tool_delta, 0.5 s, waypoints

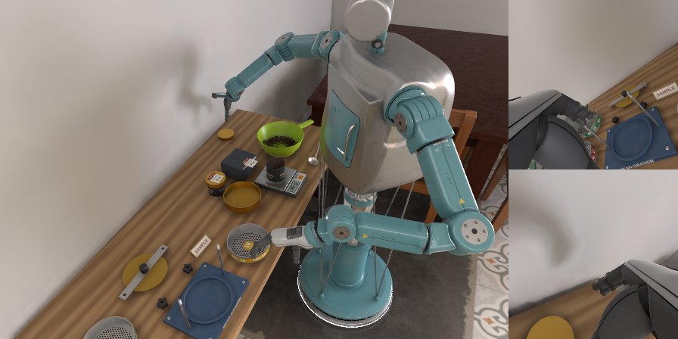R -188 940 1519, -21 98 -1, -4 0 100, 96, tips 15 -12 123, 21 102 125, 4 106 125. L 10 829 599, -30 95 2, 95 30 -7, 96, tips 15 12 123, 21 -106 124, 4 -106 125. Base. Camera 1076, -4 65 76, 100 6 0

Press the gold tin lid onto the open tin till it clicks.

R491498619500501500500t500500500i500504499m500500500 B500500500
